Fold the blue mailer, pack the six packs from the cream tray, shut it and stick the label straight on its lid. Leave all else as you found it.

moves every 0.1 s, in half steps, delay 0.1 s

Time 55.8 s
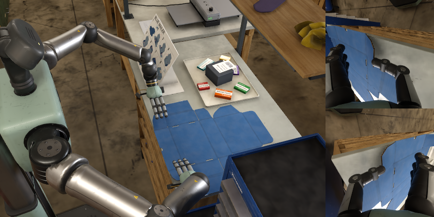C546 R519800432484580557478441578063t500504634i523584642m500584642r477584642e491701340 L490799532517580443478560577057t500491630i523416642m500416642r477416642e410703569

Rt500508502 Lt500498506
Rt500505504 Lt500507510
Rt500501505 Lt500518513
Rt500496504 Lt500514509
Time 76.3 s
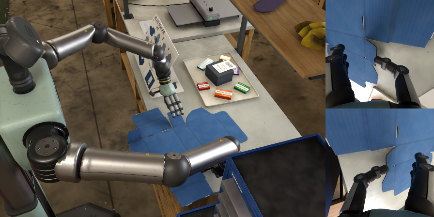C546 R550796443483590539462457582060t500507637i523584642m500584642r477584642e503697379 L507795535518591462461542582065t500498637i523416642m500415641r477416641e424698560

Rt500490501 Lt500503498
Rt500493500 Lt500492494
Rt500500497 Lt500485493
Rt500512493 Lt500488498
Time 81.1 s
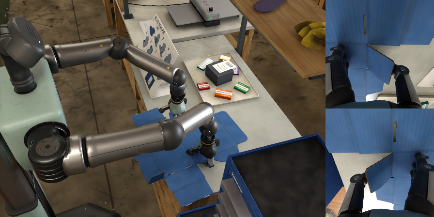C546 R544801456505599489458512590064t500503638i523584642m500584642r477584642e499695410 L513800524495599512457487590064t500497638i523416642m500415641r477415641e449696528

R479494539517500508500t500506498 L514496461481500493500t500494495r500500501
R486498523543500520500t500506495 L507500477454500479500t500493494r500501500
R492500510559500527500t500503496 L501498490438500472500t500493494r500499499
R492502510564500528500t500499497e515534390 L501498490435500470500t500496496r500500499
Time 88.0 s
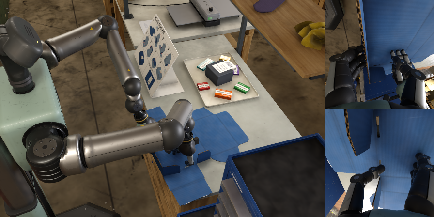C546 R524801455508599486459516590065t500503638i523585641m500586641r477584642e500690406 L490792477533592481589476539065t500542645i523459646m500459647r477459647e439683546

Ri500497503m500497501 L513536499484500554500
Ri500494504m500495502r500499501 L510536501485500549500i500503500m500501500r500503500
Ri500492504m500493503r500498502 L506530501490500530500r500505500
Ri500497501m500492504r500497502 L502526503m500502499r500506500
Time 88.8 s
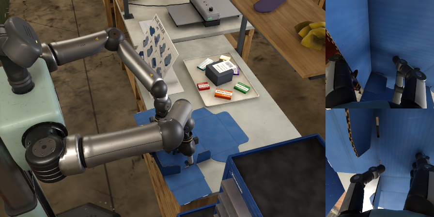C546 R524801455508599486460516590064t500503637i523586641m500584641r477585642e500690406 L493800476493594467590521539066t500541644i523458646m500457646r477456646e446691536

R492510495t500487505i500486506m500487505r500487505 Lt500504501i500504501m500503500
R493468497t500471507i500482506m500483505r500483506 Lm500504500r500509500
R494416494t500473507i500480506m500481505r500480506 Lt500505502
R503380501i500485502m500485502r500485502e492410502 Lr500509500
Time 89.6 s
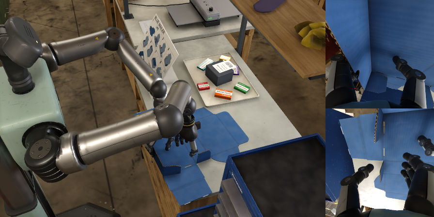C546 R527776456508599488458514590066t500476645i523559647m500560647r477560647e500673402 L492800476494594467590520539065t500541645i523460647m500459647r477458647e446691536

R578510516540504508500i500489500m500489500r500488500 Lt500507501
R548518513524502504500i500488500m500488500r500488500 Li500501499
R520522506i500488500m500488500r500489500 Lt500508501
R505526504i500488500m500488500r500489500 Lt500509501
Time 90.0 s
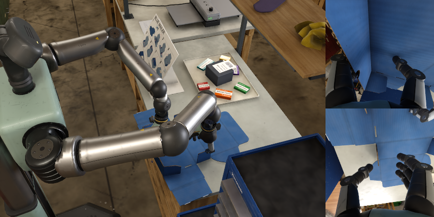C546 R542776461501599514461487591054t500474645i523546647m500546647r477546647e502679393 L493800476494594468590520540064t500541645i523460647m500459647r477458647e445690536

R501532502502500499500i500488500m500488500r500488500 Li500501500
R502540499i500488500m500488500r500488500
R501546497i500488500m500488500r500488500 Lt500510501i500500499
R500552500t500505498i500499499m500499499r500499499 Li500500499
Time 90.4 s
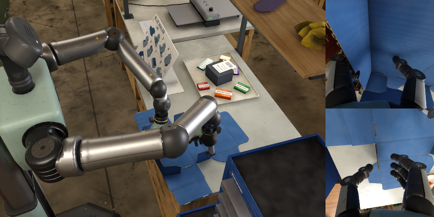C546 R543783461501599515460486591040t500475645i523532647m500532647r477532647e502683393 L493800476494594467590519539064t500541645i523460647m500459647r477459647e445691536

R500552500t500500499i500499500m500499500r500499500 Li500499500
R500534500t500499500i500498500m500498500r500498500 Lt500511501
Rt500503500i500497500m500497500r500497500
R502500499t500511497i500494499m500494499r500494499 Lt500512500
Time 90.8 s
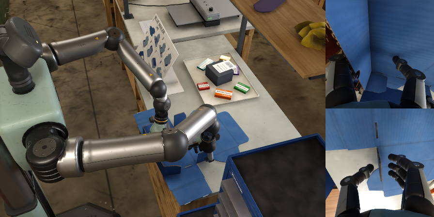C546 R543793461501599515460486591034t500476644i523528647m500528646r477528646e502690395 L493800476494594467590519539064t500541645i523459646m500459647r477459647e445690536

Rt500499500i500499500m500499500r500499500
Rt500496501i500499500m500499500r500499500 Lm500502500
Lt500512501
Lt500512501
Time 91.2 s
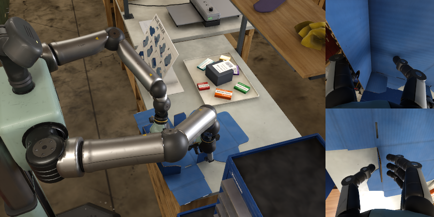C546 R543793461501599515460486591028t500478644i523524646m500524646r477524646e502690395 L492800476494594467590520539065t500542644i523459646m500459647r477459646e445691536

R503500501
hold
hold
hold
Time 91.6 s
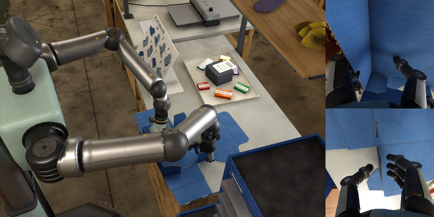C546 R543793461501599515460486591032t500475645i523524646m500524646r477524646e502690395 L492800476494594467590520539065t500542644i523459646m500459647r477459646e445691536

Rt500503500i500498500m500498500r500498500
R499500503t500505500i500496500m500496500r500496500 Lm500501500
hold
Rt500505500i500496500m500496500r500496500 Lr500509500
Rt500505500i500496500m500496500r500496500
Rt500505500i500496500m500496500r500496500
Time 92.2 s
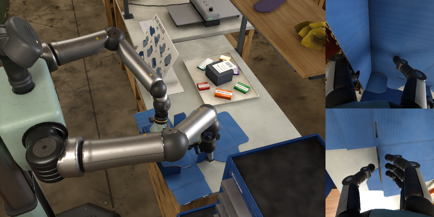C546 R543792461501599515460486591023t500480645i523520646m500520646r477521646e502690395 L492800476494594467590520539065t500542644i523459646m500459647r477459646e445691536

Rt500505500i500496500m500496500r500496500
R484498493503502493500t500505500i500496500m500496500r500496500
R465490484508504479500t500505500i500496500m500496500r500496500e504500415 Le509518488
R450488477513506468500t500505500i500496500m500496500r500496500
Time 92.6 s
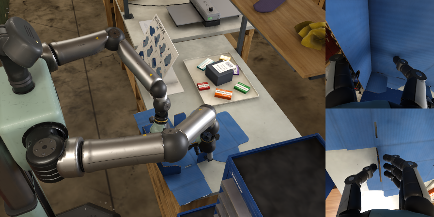C546 R542792461503599516461486591013t500485645i523516646m500516646r477516646e503689393 L493800476494594467590520539065t500541644i523459646m500459647r477459647e445691536

R445494475516506465500t500505500i500496500m500496500r500496500 Lr500509499
R444506478516506465500t500505500i500496500m500496500r500496500
R445520480516506465500t500505500i500496500m500496500r500496500
R451532481516504465500t500504500i500496500m500496500r500496500
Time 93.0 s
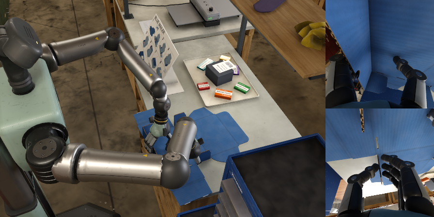C546 R531791456529592526461487591003t500490645i523511646m500511646r477512646e502691372 L492800476494594467590520539065t500542644i523459646m500459647r477459647e445691536

R456540482516504465500i500496500m500496500r500496500e488542465
R468534487512504474500i500496500m500496500r500496500 Lt500512501
R486518492i500501500m500499500r500501500
R499506498501502497500t500506497i500499499m500497498r500499499 Lt500511501
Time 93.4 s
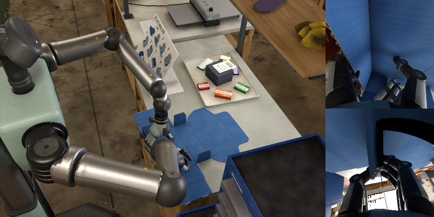C546 R522798453550579534461486591000t500493645i523507646m500508647r477507646e500699364 L492800476494594467590520539065t500542644i523459646m500459647r477459647e446690536

Rt500505498m500498499 Lt500511501
Ri500499500r500499500 Lt500511502
R500500500
Rt500501499i500501500m500499499r500501500 Lm500501499
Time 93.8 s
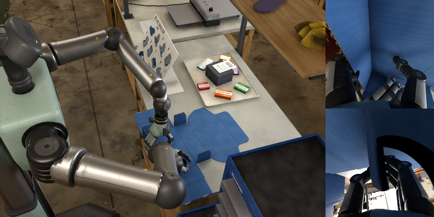C546 R522798452552579534461486591000t500495645i523506646m500509647r477507646e500699363 L493800476494594467590519539065t500541645i523459646m500459647r477459647e446690536

Rt500492501i500508501m500505500r500508501
Rt500484501i500515501m500509500r500515501
Rt500482500i500516501m500514500r500516501 Lm500501500
Rt500485500i500511500m500511500r500511500
hold
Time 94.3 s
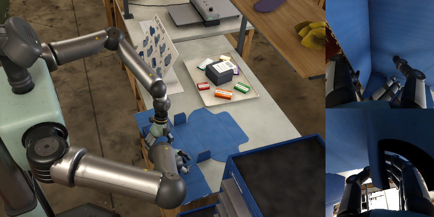C546 R522798452552579534461486591016t500483645i523518647m500517647r477518647e500699363 L493800476494594468590519539065t500541645i523459646m500459646r477459647e445690536

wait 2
Lt500512500
hold
Lm500502501
Lr500510499
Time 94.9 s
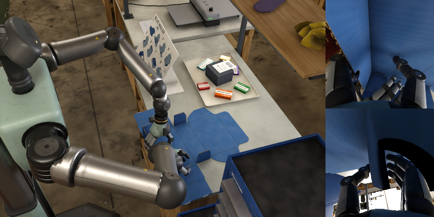C546 R522798452552579534461486591032t500474645i523524647m500524647r477524647e500699363 L493800476494594468590519539065t500541645i523459646m500459646r477459647e445690536

hold
Lt500511501
R510490505497498507500
R526472512492494521500 Lm500501500
R542462519487494532500
R549466519483496537500
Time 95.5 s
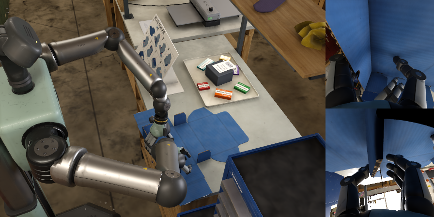C546 R524796453546583533460486591032t500474645i523524647m500524647r477524647e501697364 L492800476494594468590519539065t500542645i523459646m500459647r477459646e446690536

R553476521484496538500
R557486524485494537500
R557500524484494535500 Lm500501499
R555512525484494535500e502498618
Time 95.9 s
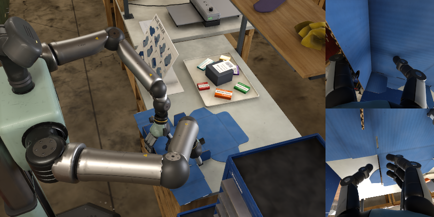C546 R535791457520595523461486591032t500474645i523524647m500524647r477524647e503691376 L492800476494594467590519539065t500542645i523459646m500459647r477459646e446690536

R540514520489496528500e497500605
R523504511
hold
R501500497500500500500
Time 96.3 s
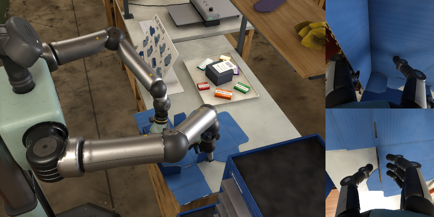C546 R543793462501599516461486591032t500474645i523524647m500524647r477524647e502690395 L493800476494594467590519539065t500541645i523459646m500459646r477459646e446690536

hold
Lm500501500r500509500
Rt500504500i500497500m500496500r500497500
Rt500506500i500495500m500495500r500495500
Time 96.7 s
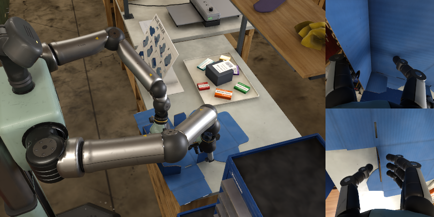C546 R543792461501599516461486591032t500474645i523524647m500524647r477524647e502690395 L493800476494594467590519539065t500541645i523459646m500459646r477459646e445690536

Ri500495500m500495500r500495500
Rt500506500i500495500m500494500r500495500
Rt500506500i500495500m500494500r500495500
Rt500506500i500495500m500494500r500495500 Lm500501501
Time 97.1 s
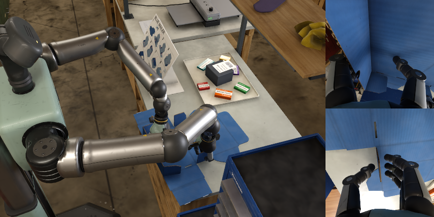C546 R543793462501599516461486591021t500480645i523519647m500518647r477519647e502691395 L493800476494594467590519539065t500541645i523459646m500459646r477459647e445690536

Rt500506500i500495500m500494500r500495500
Rt500506500i500495500m500494500r500495500
Rt500506500i500495500m500494500r500495500 Lr500509499
Rt500506500i500495500m500494500r500495500
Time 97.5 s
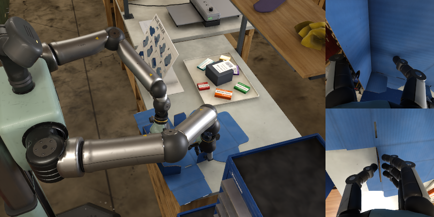C546 R543793462501599516461486591007t500486645i523513647m500511647r477513647e502691395 L493800476494594467590520539065t500541645i523459646m500459647r477459647e445690536

Rt500506500i500494500m500494500r500495500
Rt500501500i500494500m500499500r500494500
Rt500503498i500499499m500497498r500499499 Lm500501499
Rt500510495i500497498m500494497r500497498
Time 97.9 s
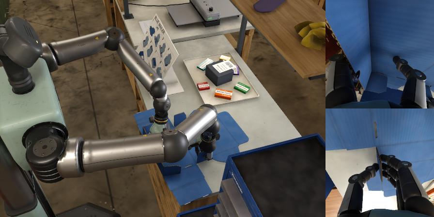C546 R543792462501599516461486591000t500490646i523508647m500508648r477508647e502690395 L493800476494594467590520539065t500541645i523459646m500459647r477459647e445690536

Rt500516492i500495497m500491496r500495497
Rt500517491i500493497m500491496r500493497
Rt500516492m500490496
hold
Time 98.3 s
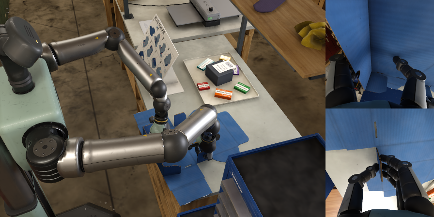C546 R543793461501599516461486591000t500492645i523507647m500507647r477508646e502691395 L493800476494594467590519539065t500541645i523459646m500459646r477459647e445690536

Ri500492497
Lr500508499
hold
R490498495501502494500 Lm500501500
R470490486507504481500e505504424 Lt500511501m500501500
R450488477512504469500e501508391 Lm500500501
R439494469514506466500
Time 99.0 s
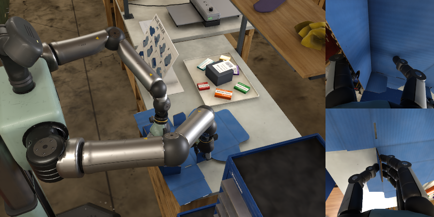C546 R541792461508598518461486591000t500492645i523507647m500507647r477508646e503690388 L493800476494594467590519539064t500541645i523459646m500459646r477459646e445690536

R433506471515506467500 Lm500501500
R434522473515504467500
R438536475513504468500i500494496r500491496
R443548476513506468500e488546461 Lr500509500
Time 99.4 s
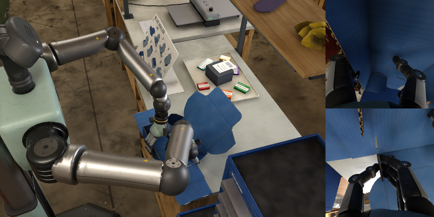C546 R530791456535589529461486591000t500492644i523507647m500507647r477509647e502694368 L493800476494594467590519539065t500541645i523459646m500459647r477459646e446690536

R457548480511506472500e490542476
R476534484
R490518492501500497500 Lr500509500
hold
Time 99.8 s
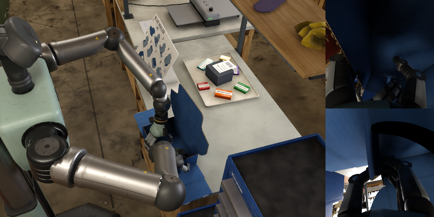C546 R522797453552578534461486591000t500492644i523507646m500508647r477509646e500701362 L493800476494594467590519539065t500541645i523459646m500459647r477459647e446690536

hold
R511492503493498516500t500514494i500494498m500489495
R526476508489496528500
R538468512487496532500
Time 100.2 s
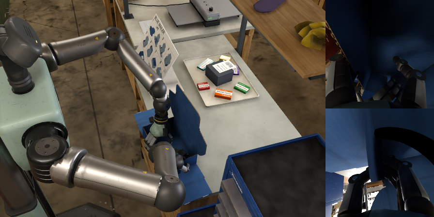C546 R523797453549580534460486591000t500492644i523507646m500508647r477509646e500700362 L493800476494594467590519539065t500541645i523459646m500459647r477459647e446690536

R540472515487498529500 Lt500511501
R528484511491500520500 Lr500509499
R512494504
R502498499
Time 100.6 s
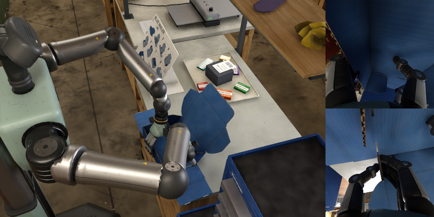C546 R529792456532591528461486591000t500492645i523507646m500508647r477509647e502694368 L493800476494594467590520539065t500541645i523459646m500459647r477459647e446690536

hold
hold
Rt500509496i500496499m500492497r500493498
Rt500502499i500499499m500498499r500498499 Lm500501499
Rt500499500i500501500m500501500r500501500
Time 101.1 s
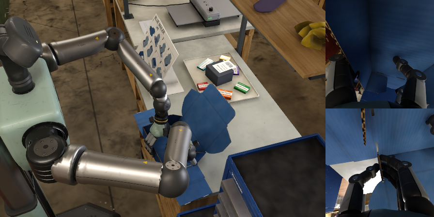C546 R529791455531591527461486591000t500492645i523507646m500508648r477510647e502694369 L493800476494594467590519539065t500542645i523459646m500459647r477459647e446690536

hold
Rt500499500i500501500m500501500r500501500
Ri500501500 Lm500501500
Rt500497500i500504500m500504500r500504500
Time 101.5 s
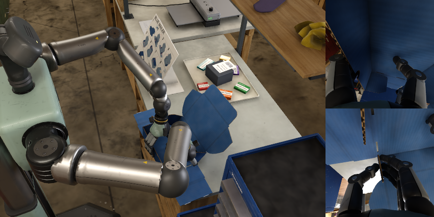C546 R529791455532591527461486591002t500490645i523508646m500509648r477511647e502694369 L493800476494594467590519539065t500542645i523459646m500459646r477459647e446690536

Rt500492499i500508500m500507499r500507499
Rt500489499i500511500m500510499r500510499
Rt500488500i500512501m500511500r500511500 Lm500501501
Rt500487500i500512500m500511499r500511500
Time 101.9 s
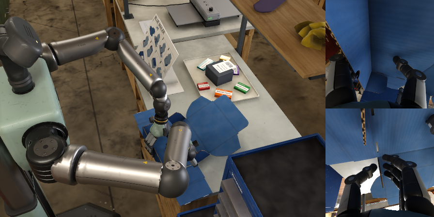C546 R529791455532591527461486591016t500483645i523517646m500517647r477518646e502694369 L493800476494594467590519539065t500542645i523459646m500459646r477459647e446690536

Rt500488500i500512500m500511499r500512500
Rt500487500i500512500m500512500r500512500
Rt500490500i500510500m500510500
Ri500506500r500504500
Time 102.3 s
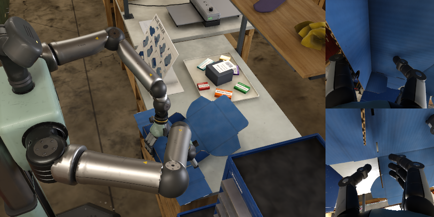C546 R529791455532591527461486591043t500469645i523531646m500530647r477532647e502694369 L493800476494594467590519539065t500542645i523459646m500459647r477459647e446690536

hold
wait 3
Lt500510502
R500486500
R500442500
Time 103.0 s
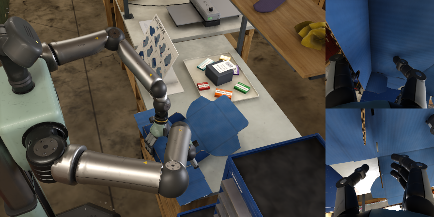C546 R529791455532591527461486591052t500465645i523535646m500534646r477534647e502694369 L493800476494594467590519539065t500542645i523459646m500459647r477459647e446690536

R502410499500494500500e498452485
R498422489500474500500e491452466 Lt500511501m500501499
R496448482500454500500
R499472475502436499500
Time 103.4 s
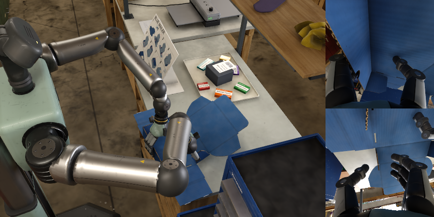C546 R529777455530591530454486588052t500465645i523535646m500535646r477534647e501685364 L493800476494594467590519539065t500541645i523459646m500459647r477459647e445690536

R500486474502422499500 Lm500501500
R498492473502418499500
R496492474503418501500e492486484 Lt500511500
R496494474500416500500e500478504
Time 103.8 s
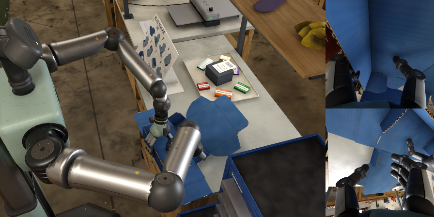C546 R528772449510590542415486551052t500465645i523535646m500535646r477534647e497684353 L493800476494594468590519540065t500541645i523459646m500459646r477459647e445691537

R497496476502416499500e506480522
R495496477502416499500e511478533
R494494475502416499500e514472553 Lr500509499
R494494475500418500500
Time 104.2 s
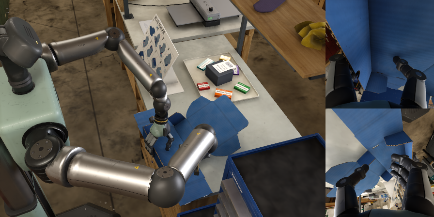C546 R526771443484590541401486491052t500464645i523535646m500535646r477534647e498679356 L493800476494594467590519539065t500542644i523459646m500459646r477459647e445690536

R495494480500428500500
R499496491500458500500 Lt500510501
hold
R499502498
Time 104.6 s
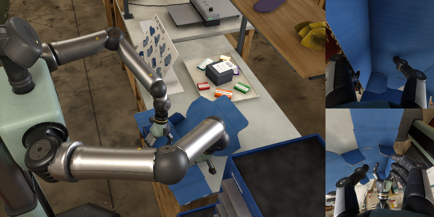C546 R525770439466590529417486446052t500464645i523535646m500535646r477534647e500673367 L493800476494594467590519539065t500542644i523459646m500459646r477459646e446690536

hold
Rt500498500i500501500m500501500r500501500
R501500502t500485502i500514502m500514502r500514502
Rt500462498i500538498m500538498r500538498
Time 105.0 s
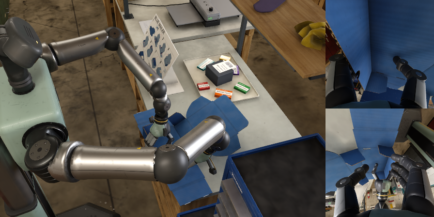C546 R525770439466590528417486446053t500464645i523535646m500535646r477534647e500673367 L493800476494594467590519539065t500542644i523459646m500459646r477459646e445690536

Rt500444487i500557488m500557488r500550492
Rt500448480i500548485m500548485r500551482 Lm500501501
Rt500464481i500533483m500533483r500531485
Rt500481487i500516489m500516489r500519487
